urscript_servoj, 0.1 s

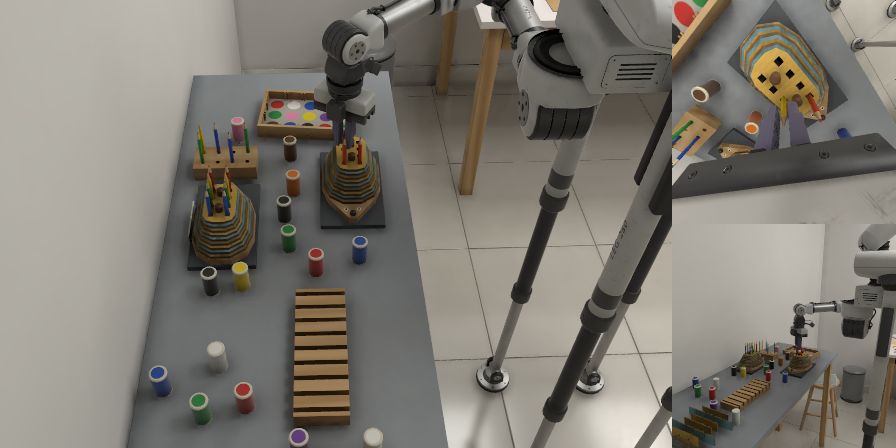R joints 91 97 -90 127 96 -85 -23, 579 -177 134, 0 0 -100, -86 52 0, 13. Torso joints 656. Base. Camera 642 919 1032, -3 -69 -72, -100 4 0
servoj([1.5966, 1.6961, -1.5731, 2.2220, 1.6692, -1.4909, -0.4074])
rq_move(225)
set_torso([0.656])
set_base([0.000, 0.000, 0.0000])

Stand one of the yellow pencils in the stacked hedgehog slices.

servoj([1.5968, 1.6951, -1.5744, 2.2219, 1.6681, -1.4899, -0.4078])
rq_move(215)
set_base([0.000, 0.000, -0.0002])
